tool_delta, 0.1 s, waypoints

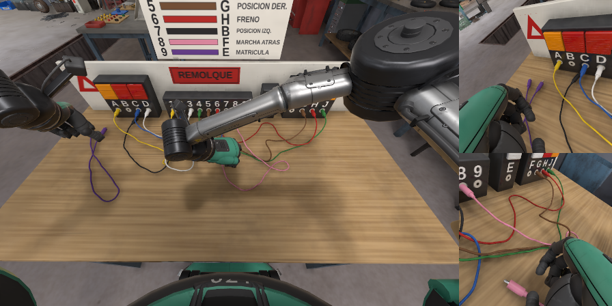R -20 412 301, -8 97 24, 94 0 33, 13, tips 17 27 106, 17 67 108, 6 44 74, -10 40 66, -21 39 59. L -351 312 307, 16 97 19, 77 0 -64, 13, tips 17 -27 106, 18 -67 108, 6 -44 74, -10 -41 66, -22 -39 59. Base. Head 0 46. Camera 451, 0 79 61, 100 0 0

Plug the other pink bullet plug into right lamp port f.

R503496530497500512501t500500500i500500500m500500500r500500500l501500500 L500500500500500500501t500501501i500500501m500500500r500500500l500500500 B500500500 E502498
